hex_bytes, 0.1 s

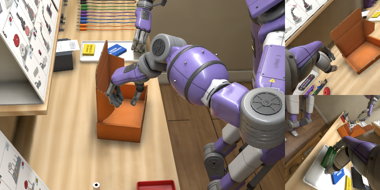R 13 859 1426, -31 95 -7, 11 -4 -99, 80, tips 15 1 125, 21 97 127, 4 95 125, -13 94 122. L -18 707 874, -2 100 1, 96 2 -27, 21, tips 15 -29 125, 21 -64 126, 4 -65 125, -13 -65 121. Base. Camera 909, 2 62 79, 100 -4 0

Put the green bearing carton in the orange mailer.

80080080080080080052A800800800800800800800800800800800800800800800800800800C72800800800800800800800800800800800800800800800
